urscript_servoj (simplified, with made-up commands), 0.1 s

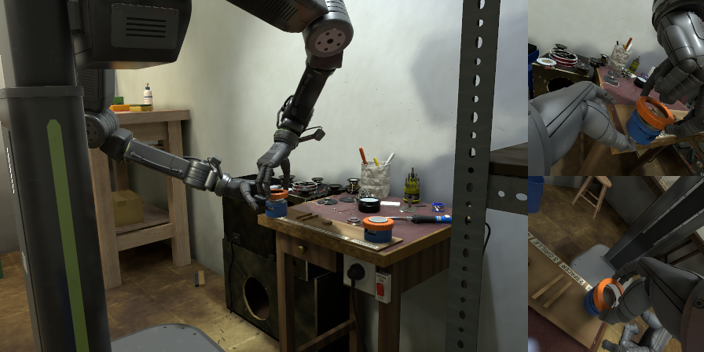R joints 76 5 -125 70 -59 73 48, 376 -34 627, 1 0 -100, -99 -11 -1, 53, tips 12 7 105, 20 72 106, 5 73 105, -8 36 47, -18 35 43. L joints -6 24 -40 87 -57 7 143, 383 15 586, 8 -89 -44, -100 -9 0, 47, tips 12 1 105, 13 -79 106, 5 -36 62, -9 -34 55, -18 -33 50. Torso joints 621. Base. Camera -233 -819 858, 58 79 -19, 80 -60 -4
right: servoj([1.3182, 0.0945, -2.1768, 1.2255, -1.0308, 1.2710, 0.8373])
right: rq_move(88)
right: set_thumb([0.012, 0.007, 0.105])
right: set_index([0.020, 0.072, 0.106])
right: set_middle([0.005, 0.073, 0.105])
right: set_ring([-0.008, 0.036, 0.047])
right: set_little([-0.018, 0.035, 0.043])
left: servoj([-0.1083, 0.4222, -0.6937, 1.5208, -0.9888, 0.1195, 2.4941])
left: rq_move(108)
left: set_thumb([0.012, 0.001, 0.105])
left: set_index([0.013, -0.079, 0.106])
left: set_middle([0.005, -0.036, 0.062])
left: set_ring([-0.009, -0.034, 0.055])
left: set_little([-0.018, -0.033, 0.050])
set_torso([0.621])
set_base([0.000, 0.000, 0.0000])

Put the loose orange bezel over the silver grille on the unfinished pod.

right: servoj([1.3052, 0.0867, -2.1808, 1.2069, -1.0350, 1.2678, 0.8328])
right: rq_move(135)
right: set_thumb([0.013, 0.031, 0.101])
right: set_index([0.019, 0.060, 0.105])
right: set_middle([0.004, 0.060, 0.103])
left: servoj([-0.1063, 0.4182, -0.6988, 1.5198, -0.9898, 0.1143, 2.4931])
left: rq_move(127)
left: set_thumb([0.012, -0.005, 0.105])
left: set_index([0.013, -0.072, 0.106])
set_base([0.000, 0.000, 0.0004])
